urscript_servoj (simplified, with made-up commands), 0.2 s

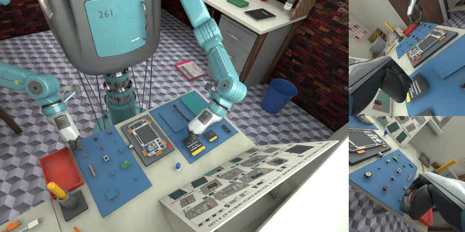R joints -16 54 -25 130 -2 -59 61, 315 -284 29, 0 0 -100, 100 -6 0, 0, tips 18 35 107, 19 55 108, 7 43 67. L joints 49 13 -44 62 69 -70 -62, 524 65 52, 0 -1 -100, -9 100 -1, 0, tips 21 -44 80, 17 -47 124, 6 -44 74. Torso joints 319. Base. Camera 761 -257 641, -47 42 -77, 58 81 9
right: servoj([-0.2854, 0.9439, -0.4422, 2.2646, -0.0269, -1.0213, 1.0707])
right: rq_move(255)
right: set_thumb([0.018, 0.035, 0.107])
right: set_index([0.019, 0.055, 0.108])
right: set_middle([0.007, 0.043, 0.067])
left: servoj([0.8561, 0.2347, -0.7618, 1.0812, 1.1980, -1.2140, -1.0830])
left: rq_move(255)
left: set_thumb([0.021, -0.044, 0.080])
left: set_index([0.017, -0.047, 0.124])
left: set_middle([0.006, -0.044, 0.074])
set_torso([0.319])
set_base([0.000, 0.000, 0.0000])

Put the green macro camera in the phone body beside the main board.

right: servoj([-0.2467, 0.9133, -0.4631, 2.2767, -0.0219, -1.0672, 1.0476])
right: set_thumb([0.018, 0.038, 0.105])
right: set_index([0.019, 0.052, 0.107])
